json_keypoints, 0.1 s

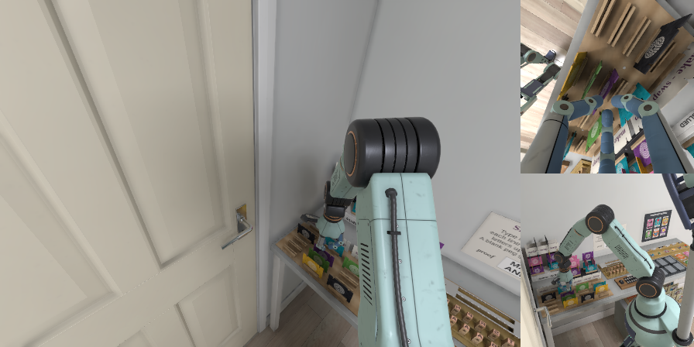R 350 -324 90, 1 -5 -100, 16 -99 5, 15, tips 0 -16 146, 13 8 147, -13 8 146. Base. Camera 47 162 744, 70 -45 -55, -54 -84 0
{"arm": {"points": [348.9, -317.7, 209.9, 347.7, -306.2, 89.2, 353.2, -340.8, 90.9], "thumb": [0.0, -15.7, 146.3], "index": [13.2, 8.0, 146.6], "middle": [-13.3, 8.0, 146.3]}, "base": [0.0, 0.0, 0.000]}

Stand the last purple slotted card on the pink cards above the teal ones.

{"arm": {"points": [348.6, -318.3, 206.5, 347.7, -306.5, 85.8, 353.2, -341.0, 87.4], "thumb": [0.0, -15.9, 146.4], "index": [13.1, 7.8, 146.6], "middle": [-13.4, 7.9, 146.6]}}
